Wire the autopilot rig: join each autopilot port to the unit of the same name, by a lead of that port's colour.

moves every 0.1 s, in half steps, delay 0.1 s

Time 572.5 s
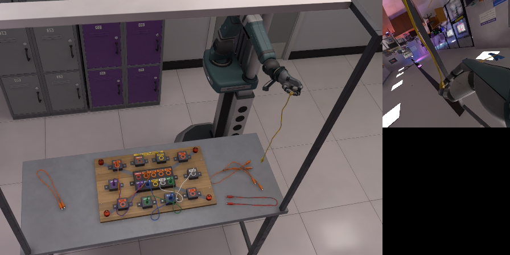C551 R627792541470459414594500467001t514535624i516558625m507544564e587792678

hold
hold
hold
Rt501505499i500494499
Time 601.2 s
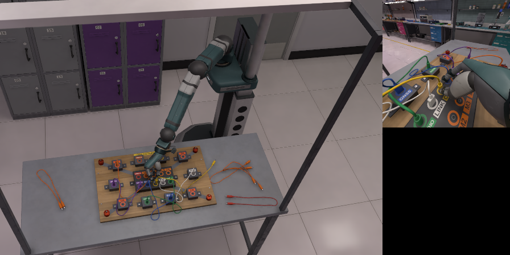C551 R495948524526578443408501460000t512539624i524555626m507545563e539856631

hold
R497500498t504514495i494485493
R497498498t504512496i494487495
R498496499t504510497i496488495
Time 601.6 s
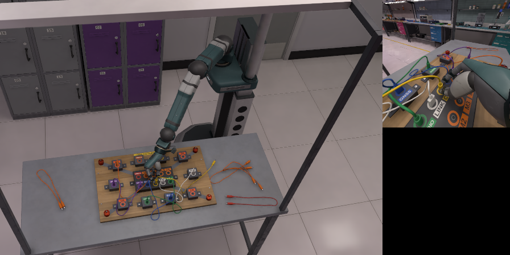C551 R495948524526578443408501460000t511539623i519556626m507545563e539856631

R499496502t505510497
R499490502t504510497i501488496
R497486501t504509497i501489496
R500482500i501490496
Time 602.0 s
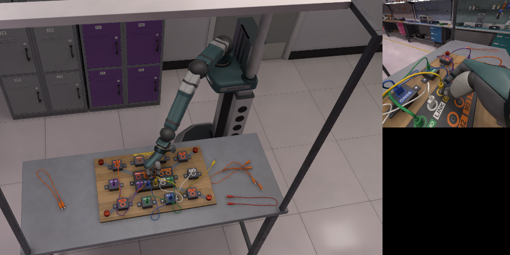C551 R495946524525578443408501460000t512538624i516556626m507545563e539854631

R500484500
hold
R500496500t503510497i502491497
R500498500
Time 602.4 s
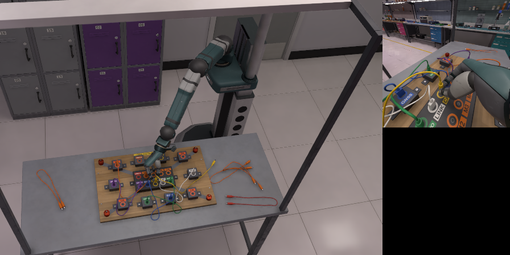C551 R495944524525578443408501460000t513537624i516556625m507545563e539853631

hold
Rt503509498
hold
hold
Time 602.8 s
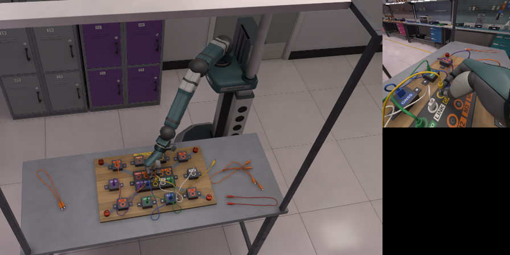C551 R495944524525578443408501460000t513537624i517556626m507545563e539852631

R500498500
hold
hold
hold
R504492505502496504500
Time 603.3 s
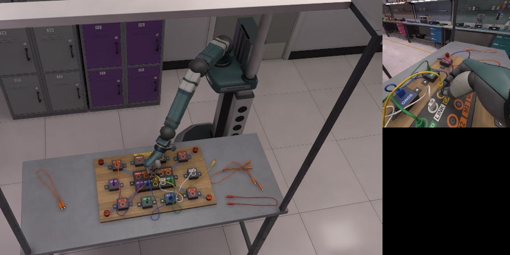C551 R495943524525578443408501460000t514537625i517556626m507545563e539852631

R510484511502492508500
R520474521505486515500
R526468527507480520500
R527470530508478526500
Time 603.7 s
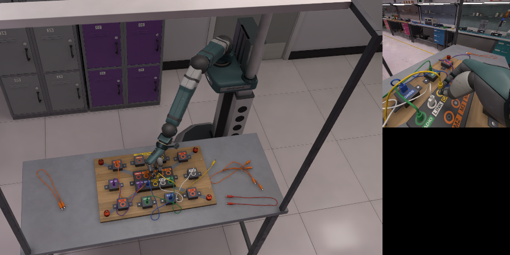C551 R497940527523582447411495454000t514537625i517556626m507545563e540847633

R528478528508476526500
R527484525510476527500
R525488524510476527500
R524490526510476527500
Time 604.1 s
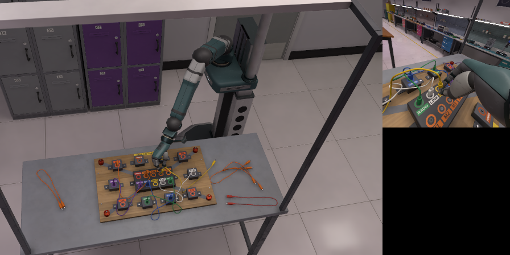C551 R503936533515588456423482439000t514537625i517556626m507545563e543838635

R524492526507476527500
R525490524507476527500
R527492525510476527500
R527492525510478527500
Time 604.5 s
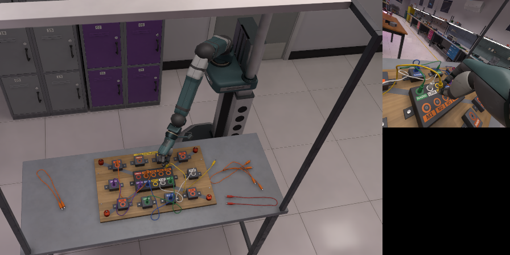C551 R507934539503593462439472426000t514537625i517556626m507545563e545831638

R527492525507478527500
R527494525507478527500
R527494525509478528500
R528498528509478528500
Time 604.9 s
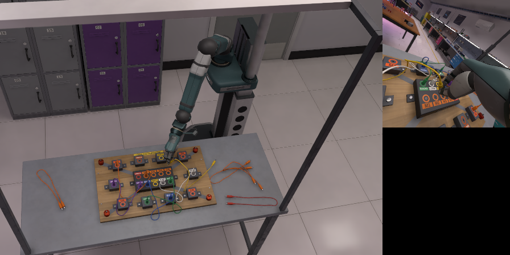C551 R512932545490594467459466415000t514537625i517556626m507545563e548826640

R528500528509478528500
R529502526507478527500
R529504526507478527500
R531508530506478529500
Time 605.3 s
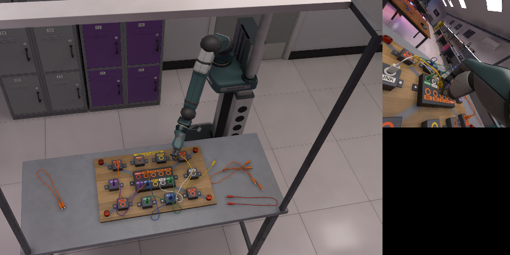C551 R517932550475592469481464409000t514537625i517556626m507545563e551822641

R531508530506478529500
R531510530506478529500
R529512529508478530500
R531512530507478527500
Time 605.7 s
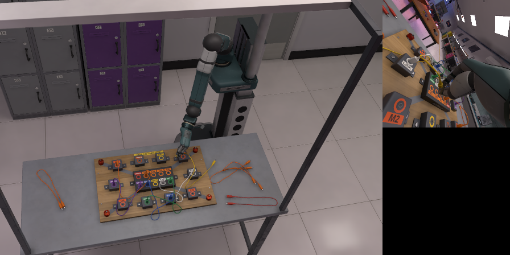C551 R523934557461586468503467406000t514537625i517556626m507545563e553820642

R531512530506478529500
R529514529506478529500
R524516526506480529500
R520522521506480529500
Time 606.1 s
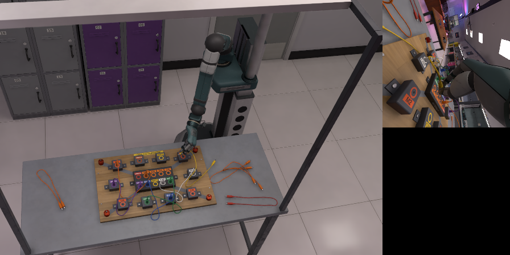C551 R528937563448578465525474407000t514537625i517556626m507545563e556820642

R517528515505480531500
R511536509505480531500
R506540506505482531500
R503540502504484525500
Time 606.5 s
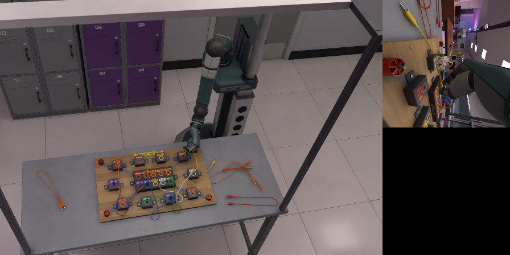C551 R531943565437566460542486411000t514537625i517556626m507545563e557824638

R502538501502488520500t501510497
R502532501502494513500
R501524503
R500512500
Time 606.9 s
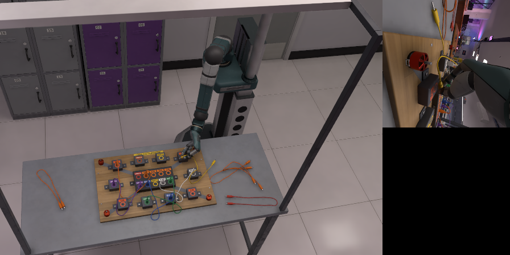C551 R531950565432559456550493414000t514537625i517556626m507545563e556831633

R500504500
R500502500500500500500
hold
Rt502507498i501493498
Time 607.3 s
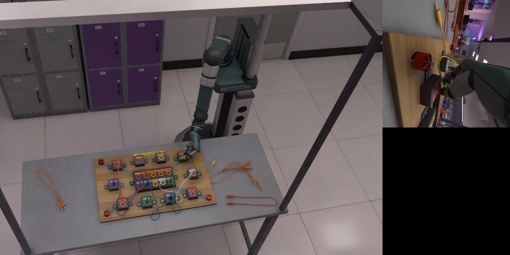C551 R531951565432558456550493414000t513537625i517556626m507545563e556833633

Rt501502499i500498499
Rt500499500i500501500
Rt501497500i500503500
Rt501495500i500505500
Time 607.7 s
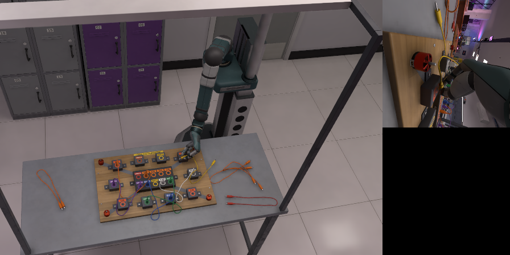C551 R531951565432559456550493414001t513536625i517558626m507545563e556833633

Rt502494500i499505500m500499505
Rt502496500i499503500m500499504
Rt501499500m499499508
hold
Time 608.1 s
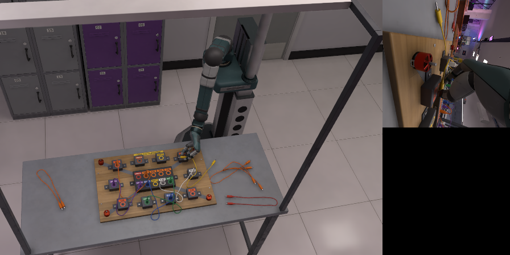C551 R531951565432559456550493414008t515530625i516563626m507544567e556833633

Rm500501504
Rm500500502
Rm500500502
Rm500500502
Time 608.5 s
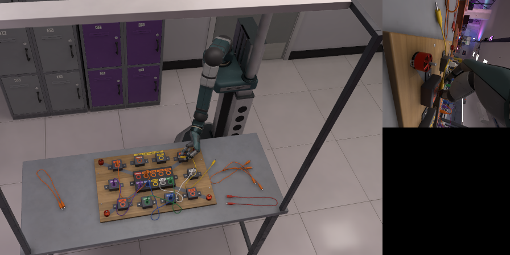C551 R531951565432559456550493414007t515531625i516563626m506543573e556833633

R502500501m500500502
R503500502
R503502502
R503504502
R503506502500500500500
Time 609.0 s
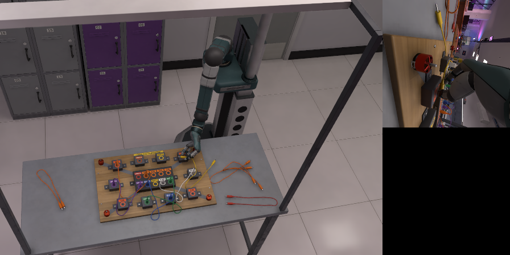C551 R532951566432559456550493414007t515531625i516563626m506543574e556833633

hold
R500504500t502501500
R500504500t503501500
Rt504501500
hold
Rt505500500
Rt504506500i500494500
Rt503505500
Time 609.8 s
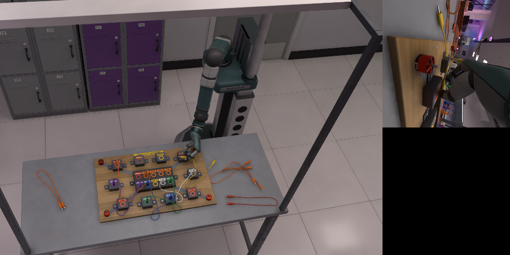C551 R532952566432559456550493414007t513531624i516563626m506543574e556834632

Ri500493499
Rt503503499i501495498
Rt503508498i501492497m500500498
Rt504513496i502489496m500500497
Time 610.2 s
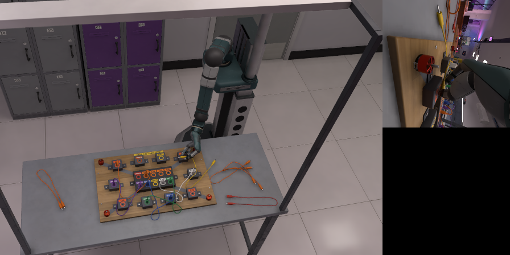C551 R532952566432559456550493414003t512533625i516559626m506543574e556834632

Rt504514496
Ri502489497m500500497
Rm500500497
Rm500500497
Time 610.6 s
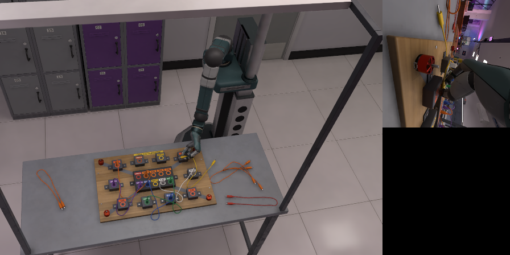C551 R532952566432559456550493414001t512534624i516557625m506543571e556834632

Rm500500497
R500500500
R497488498499502497500t505514496i502489496m500500497
R495470493500504493500m500500497
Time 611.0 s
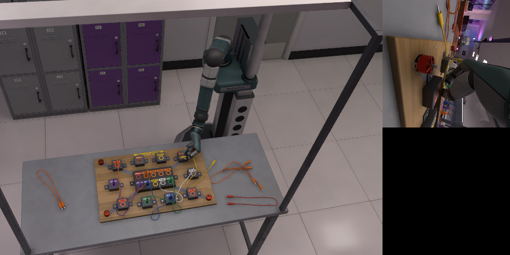C551 R532952566432559456550493414001t512534624i516557626m506544567e556834632

R490446482498510483500t503510497i501492497m500500497
R486434476496516475500t502507498i499496498m500501498
R482444471495518469500i500496498
R480462470496520467500t502507498m500501500
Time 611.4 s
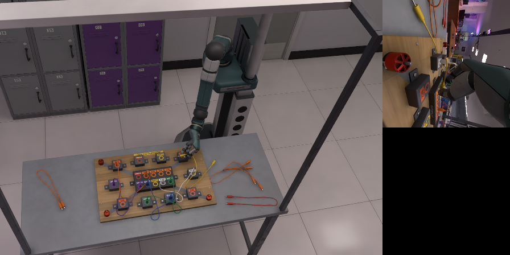C551 R530942563436565459543486411002t514534624i516557625m507544564e557826637

R480474470496520467500m500500501
R479476469493520468500
R480478470493522468500
R480478470494522466500
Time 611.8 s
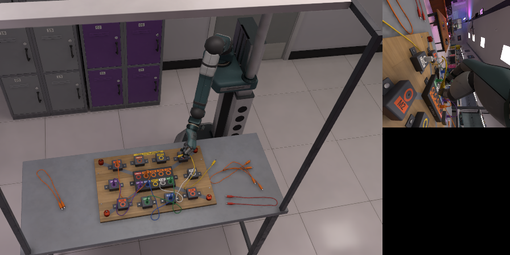C551 R526936556448578465525475406002t514534624i516558625m507545565e556822640

R478478471495522469500
R478478471495522469500
R478478471493522468500
R477478472492522470500
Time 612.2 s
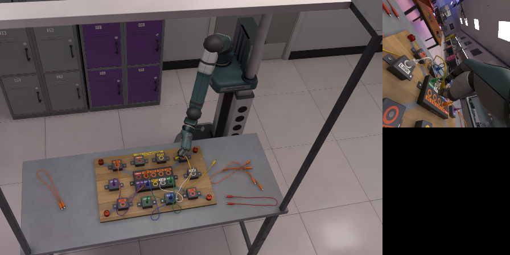C551 R523932550462587469503468405002t514534624i516558625m507545565e554821641

R475480471492522470500
R475482471494522471500
R474486473494522471500
R473490475492524470500
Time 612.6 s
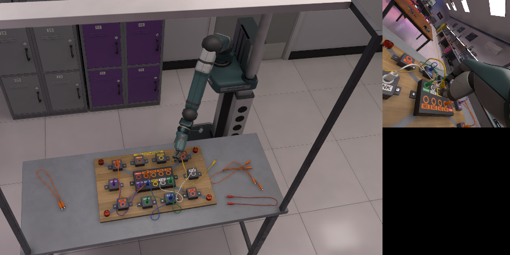C551 R518928544478593470480465408002t514534624i516558625m507545565e552822641

R470494476492524470500
R470496476494524471500
R470500476494524471500
R470502476492524470500
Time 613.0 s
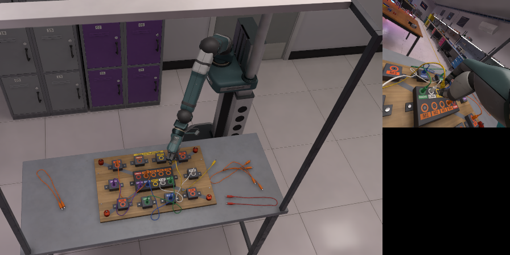C551 R513927538493594468457468415002t514534624i516558625m507545565e549825640

R467506476491526472500
R466508478491526472500
R466508478491526472500
R466508478493526473500
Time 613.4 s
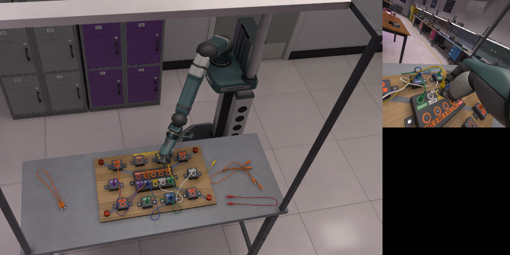C551 R507928533507593463437475427002t514534624i516558625m507545565e546831637

R468510479493526473500
R468510479490526473500
R468510479490526473500t500507498
R467514481492526474500i500494499
